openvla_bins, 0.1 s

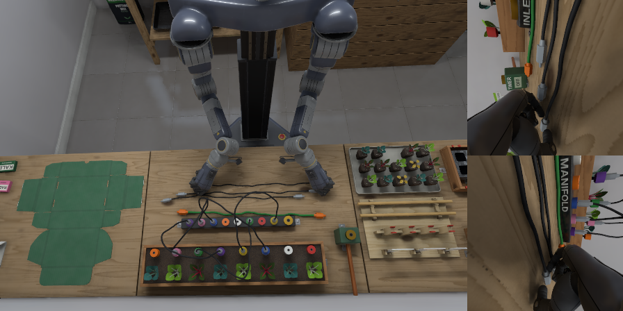R -162 115 1193, -69 18 70, -6 95 -30, 14, tips 17 27 106, 17 67 107, 6 44 74, -10 40 66, -21 39 60. L 383 113 1162, 77 18 61, -2 -95 31, 12, tips 17 -27 107, 17 -66 107, 6 -43 74, -10 -40 66, -21 -39 59. Base. Camera 1143, -5 -37 -93

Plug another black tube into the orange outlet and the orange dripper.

128 128 128 128 128 128 19 128 129 128 128 128 128 128 128 128 128 128 128 128 128 128 128 128 128 128 128 128 17 128 126 128 128 128 128 128 128 128 128 128 128 128 128 128 128 128 128
